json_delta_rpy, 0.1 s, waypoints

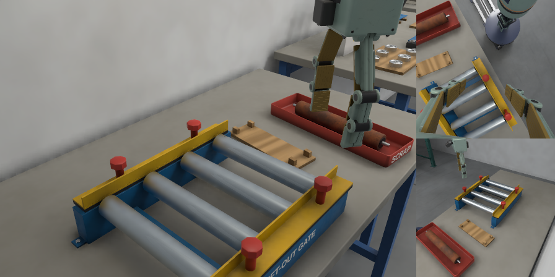R 490 396 282, 1 0 -100, -80 60 0, 120. Base. Camera 224 1004 611, 59 -62 -51, -73 -69 -1

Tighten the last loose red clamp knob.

{"arm": {"position": {"x": 0.4, "y": 0.2, "z": 7.1}, "rotation": {"roll": -0.3, "pitch": 0.5, "yaw": 0.8}}, "base": {"forward": 0.0, "left": -0.6, "turn_left": 0.0}}
